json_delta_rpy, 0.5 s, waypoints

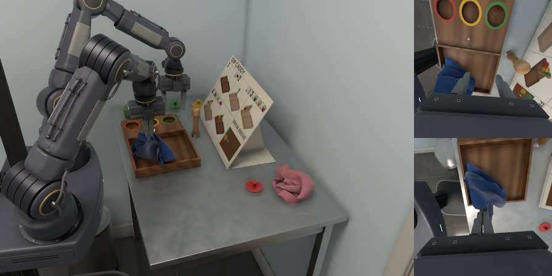R 336 168 174, 2 2 -100, 99 15 2, 2. L 437 347 163, -5 -13 -99, 98 19 -7, 60. Base. Camera 323 -946 900, 15 81 -56, 98 -17 2

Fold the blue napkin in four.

{"right": {"position": {"x": 13.5, "y": -23.7, "z": 139.6}, "rotation": {"roll": 2.2, "pitch": -1.5, "yaw": 0.0}, "grip": 0.03}, "left": {"position": {"x": -6.2, "y": 8.4, "z": 39.2}, "rotation": {"roll": -13.2, "pitch": -5.3, "yaw": 2.8}}}
